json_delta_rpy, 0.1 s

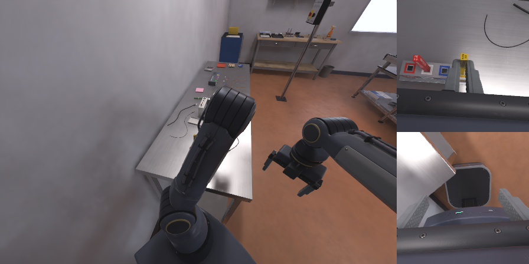R 376 27 1126, 0 0 -100, 0 -100 0, 110. L 351 445 1012, -40 60 -69, 83 56 0, 9. Base. Camera 27 62 1557, 47 53 -71, 75 -66 0

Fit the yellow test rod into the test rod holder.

{"left": {"position": {"x": -0.2, "y": 0.3, "z": -2.0}, "grip": 0.00}}
